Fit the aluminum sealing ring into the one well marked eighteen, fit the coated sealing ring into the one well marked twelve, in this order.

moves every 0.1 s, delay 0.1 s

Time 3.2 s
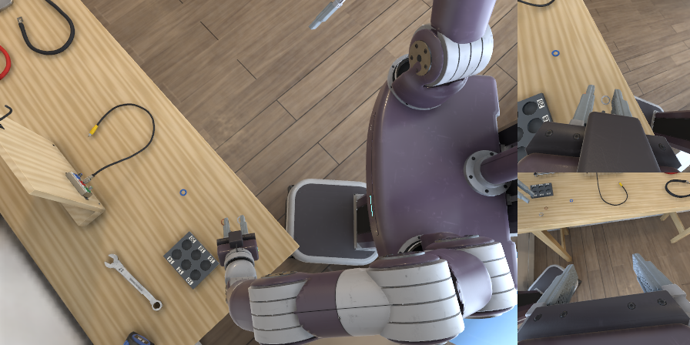C577 R527673393438573470441483579094e571568384 L486726271489568572599500515032e510621230

hold
hold
L502501500
L503509502
L505517505
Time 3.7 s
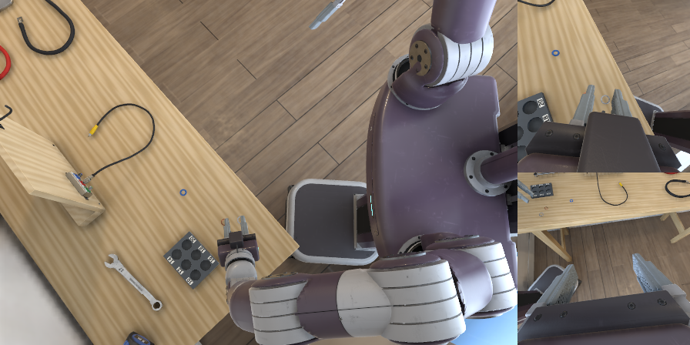C577 R527673393438573470441483579094e571568384 L487726271489568573599500515032e510620230

L507525508
L508530509
L506530506
L504526503
L503517501
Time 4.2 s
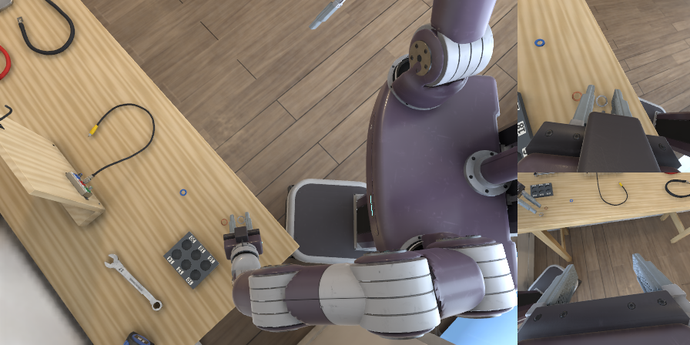C577 R527673393438573470441483579094e571568384 L489740275489568573599499515032e510634233

L502509500
L501504499
hold
hold
hold
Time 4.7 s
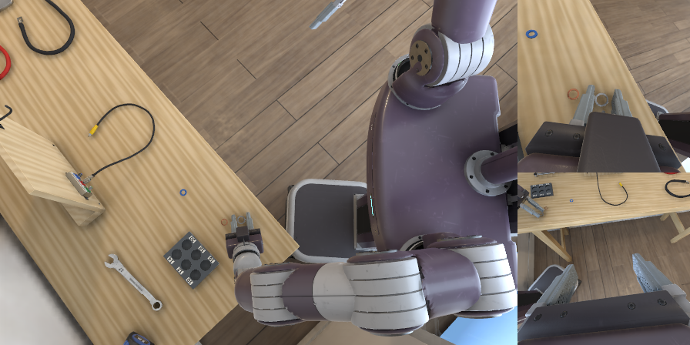C577 R527673393438573470441483579094e571568384 L490745275489568573599500515032e510639233

L501500500
L500499501
L500500501
hold
L501501499500500500497
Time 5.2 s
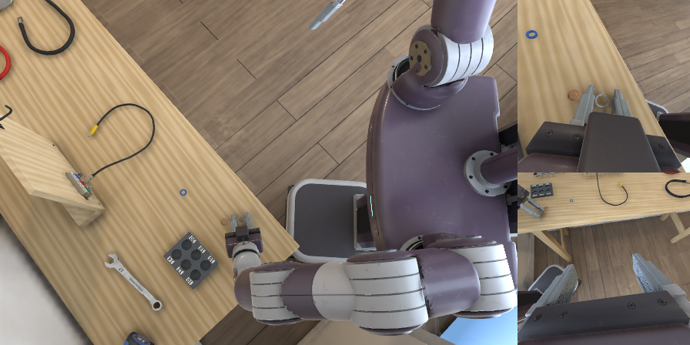C577 R527673393438573470441483579094e571568384 L490745276489568573599500515032e510639234

hold
L501501500500500500497
hold
L501501500500500500497
hold
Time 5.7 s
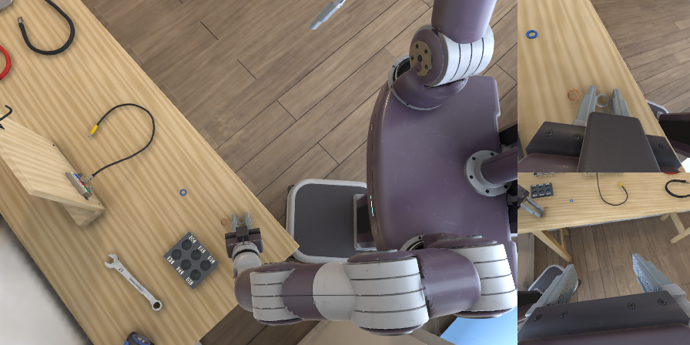C577 R527673393438573470441483579094e571568384 L490745276489568573599500515025e510639234

L501501500500500500497
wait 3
L498491497
L493482492500499500500
L481477483500498500500
L470478475500497500500
